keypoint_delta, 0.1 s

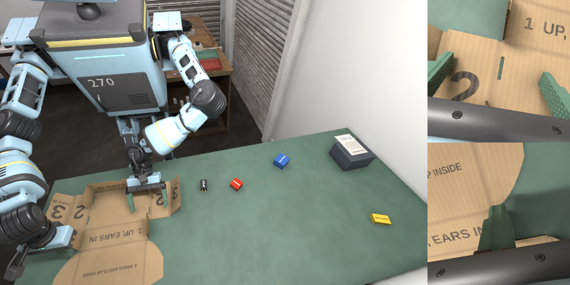R -457 652 154, 0 100 -7, -99 -1 -16, 0. L -251 683 314, 10 79 -60, -99 0 -16, 110. Base. Camera 701, -1 73 68, 100 1 0

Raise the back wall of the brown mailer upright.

R500501498500500500500500500 L501516504494497497503498496 B500500500
